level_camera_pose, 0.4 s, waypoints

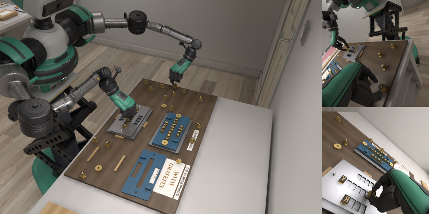R -123 764 863, -1 100 0, 92 1 -39, 3, tips 15 34 124, 16 59 125, 7 45 62, -10 42 56, -22 42 51. L 105 776 1171, 1 100 0, 84 0 54, 10, tips 15 -29 124, 15 -66 126, 6 -43 74, -10 -40 66, -22 -39 59. Base. Camera 832, 2 63 77, 100 -3 0
R469691466499600500592501461003t500500500i500500500m500500500r500500500l500500500 L526694543501600500584500554010t500500500i500500500m500500500r500500500l500500500 B500500500

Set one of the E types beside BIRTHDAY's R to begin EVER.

R469693466499600500592501461000t501511497i501488496m500499501 L526696543500600500584500554010r500500499
